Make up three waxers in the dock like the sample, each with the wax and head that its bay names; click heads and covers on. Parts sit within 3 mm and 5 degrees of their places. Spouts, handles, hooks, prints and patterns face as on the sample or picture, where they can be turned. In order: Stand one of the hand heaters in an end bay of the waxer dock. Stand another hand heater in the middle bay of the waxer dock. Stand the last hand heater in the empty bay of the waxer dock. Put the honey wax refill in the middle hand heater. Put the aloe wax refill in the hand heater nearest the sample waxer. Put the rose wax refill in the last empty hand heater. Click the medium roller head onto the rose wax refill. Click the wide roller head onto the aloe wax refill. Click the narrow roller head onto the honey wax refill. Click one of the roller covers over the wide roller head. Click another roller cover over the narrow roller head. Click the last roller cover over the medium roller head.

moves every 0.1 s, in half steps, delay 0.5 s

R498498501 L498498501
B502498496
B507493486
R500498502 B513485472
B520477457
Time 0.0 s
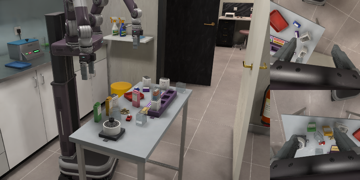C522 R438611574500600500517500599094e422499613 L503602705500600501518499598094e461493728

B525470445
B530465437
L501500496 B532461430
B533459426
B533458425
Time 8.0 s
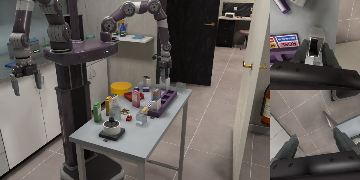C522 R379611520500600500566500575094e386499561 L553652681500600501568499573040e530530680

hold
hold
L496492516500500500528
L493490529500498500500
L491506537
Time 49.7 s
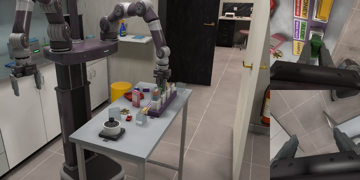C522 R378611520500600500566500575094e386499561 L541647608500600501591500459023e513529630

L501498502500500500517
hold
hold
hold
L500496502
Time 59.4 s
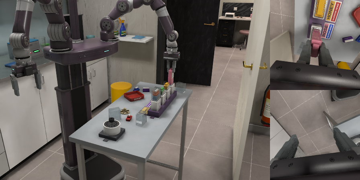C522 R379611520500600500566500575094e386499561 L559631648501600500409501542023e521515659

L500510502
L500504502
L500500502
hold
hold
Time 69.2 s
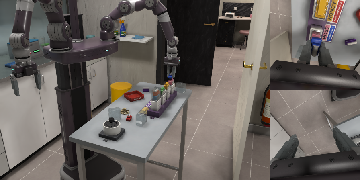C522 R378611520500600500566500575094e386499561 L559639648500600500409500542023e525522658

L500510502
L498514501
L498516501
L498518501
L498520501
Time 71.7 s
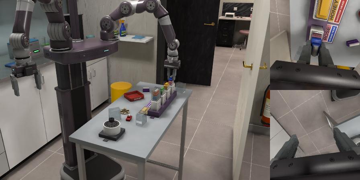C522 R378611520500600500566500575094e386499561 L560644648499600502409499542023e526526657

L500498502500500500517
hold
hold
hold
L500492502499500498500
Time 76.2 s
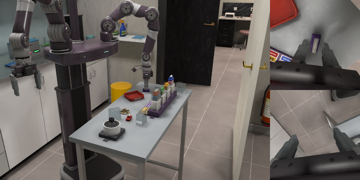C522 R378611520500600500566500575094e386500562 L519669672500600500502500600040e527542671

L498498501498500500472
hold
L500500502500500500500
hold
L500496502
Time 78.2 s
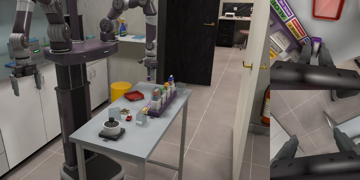C522 R378611520500600500566500575094e386500562 L527643649501600500453500588023e515518655

L530484407498460500500e495518455
L528502416498466500500e501528457
L521518433498470500500e506538462
L513528458498476500500e507540473
L507528481498484500500
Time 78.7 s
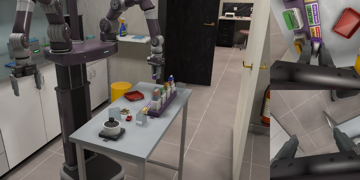C522 R378611520500600500566500575094e386500562 L534633626500600500426500567023e508513644

L503520495498492500500
hold
hold
hold
L501500502
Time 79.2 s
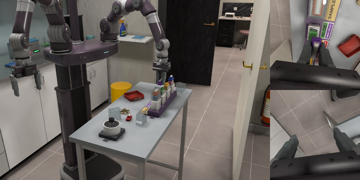C522 R378611520500600500566500575094e386500563 L540637608500600500410500543023e509522633

L503504503500498500500
L508506502
L506508501
L501508502
L499510504
L499510504
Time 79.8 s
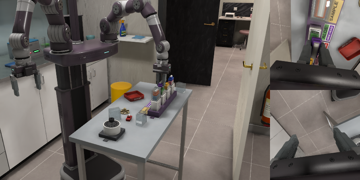C522 R378611520500600500566500575094e386500563 L540638608500600500409500542023e510524633

L500510502
L501510502
L501510502
L499512504
L499516504
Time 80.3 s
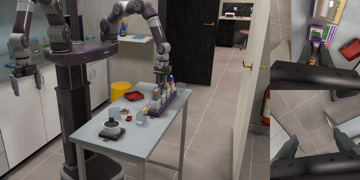C522 R378611520500600500566500575094e386500563 L541641608500600500409500541023e511526633

L501518504
L501518504
L499522506
L499528506
L499532506502500500500
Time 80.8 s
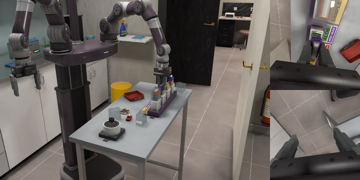C522 R378611520500600500567500575094e386500563 L541643607500600500409500541023e511528632

L499536506
L499542506
L504502499500500500500
hold
hold
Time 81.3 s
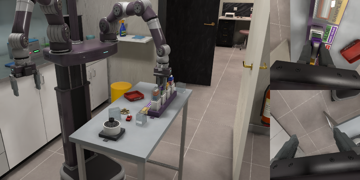C522 R378611520500600500566500575094e386500563 L541644607500600500409500541023e512529632

R500498502
hold
L499498504500500500500
hold
hold
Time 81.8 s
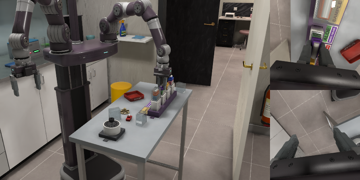C522 R378611520500600500566500575094e386500563 L541643607500600500409499541023e511529632

hold
hold
hold
L500498502500500500513
hold
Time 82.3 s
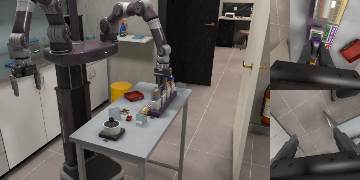C522 R378611520500600500567500575094e386500563 L541643607499600501409499541023e512528632

hold
hold
L500492502
L501476502499500498500
L498456501
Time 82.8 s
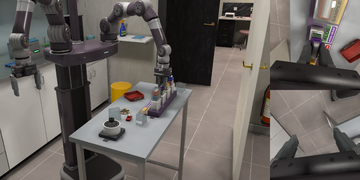C522 R378611520500600500567500575094e386500563 L541643607499600501409499541034e512528632

L490434499498498500500
L473424493498496500500
L447430482500496500500
L425454471501496502500
L411484459501494502500
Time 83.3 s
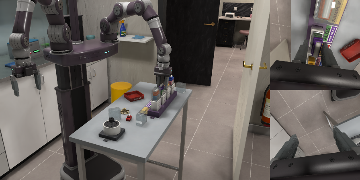C522 R378611520500600500566500575094e386500563 L542641607500600500409500541036e511527632

L409514452500494500500
L412534449500494500500
L418546448500494502500
L425554448
L429560445498496501500
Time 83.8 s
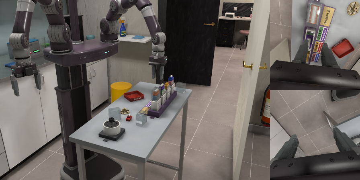C522 R378611520500600500567500575094e386500563 L532625603501600500408501539036e501513633

L436564444498494501500
L440570443
L446574445498496500500
L453574449498494500500
L465568460
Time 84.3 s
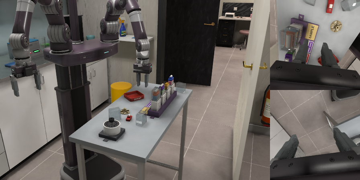C522 R378611520500600500566500575094e386500563 L510634588500600500406500534036e490518621

L476558473498496501500
L487544486
L495528495
L498512500
L500502502500500500500
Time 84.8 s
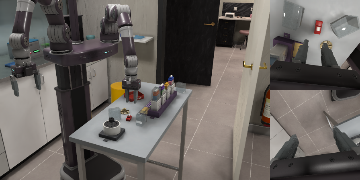C522 R378611520500600500566500575094e386500563 L494654572501600500404500529036e481540607

hold
hold
L502514500
L504530499499500498500
L506542500
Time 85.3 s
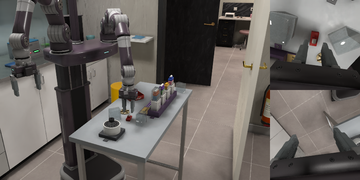C522 R378611520500600500566500575094e386500563 L492662569500600500404500528036e480546605

L504542501
L501536502
L499524504
L499510504
hold
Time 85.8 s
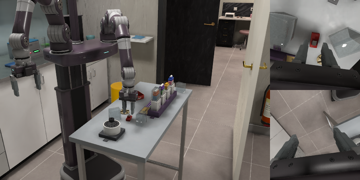C522 R378611520500600500566500575094e386500563 L492666569501600500404501528036e480550605

L500498502
hold
L500498502500498500476
hold
hold
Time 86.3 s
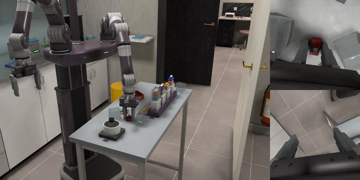C522 R378611520500600500566500575094e386500563 L493674568501600500404501528036e480557604

hold
L501496504
L501480504500502500500
L502462509500502502500
L511444523500502502500
L519432540500502502500
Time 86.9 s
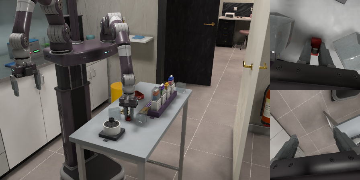C522 R378611520500600500566500575094e386500563 L493674568501600500404501527023e480557604

L529426555502504500500
L538428568502504500500
L545434575502504500500
L550438579502506500500
L554442578
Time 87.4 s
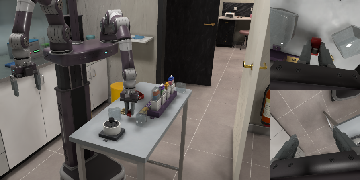C522 R378611520500600500566500575094e386500563 L494665571500600499404501528023e481550605

L557446576502504500500
L561450575502504500500
L566454575502504499500
L572458574500506498500
L575462571
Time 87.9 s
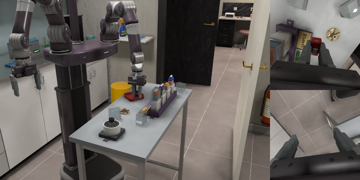C522 R378611520500600500566500575094e386500563 L507646591500600499405500533023e491526618

L579468570502504500500
L582474566502504500500
L587484563500506498500
L588496562
L576516550500504498500
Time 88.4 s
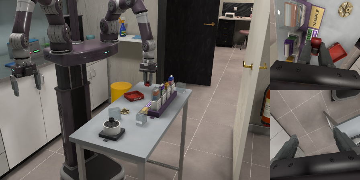C522 R378611520500600500566500575094e386500563 L522636608500600499407500537023e499517631

L557532535
L534536521502502499500
L516530510500502498500
L503516503
hold
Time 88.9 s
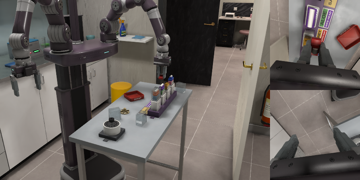C522 R378611520500600500566500575094e386500562 L545632626499600499409500540023e512517645

hold
hold
L500500502
L501504502500502498500
L501508502
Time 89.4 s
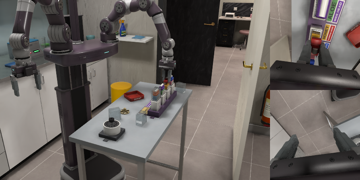C522 R378611520500600500566500575094e386500563 L550639628500600500409500542023e516523646

L500510502
L500510502
L500510502
L500510502
L500510502
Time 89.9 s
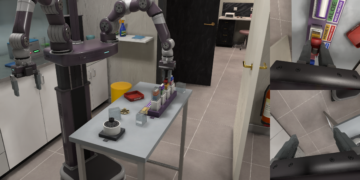C522 R378611520500600500566500575094e386500563 L550639628501600500409501542023e517523646

L499512504
L499514504
L499516504
L499518504
L499520504
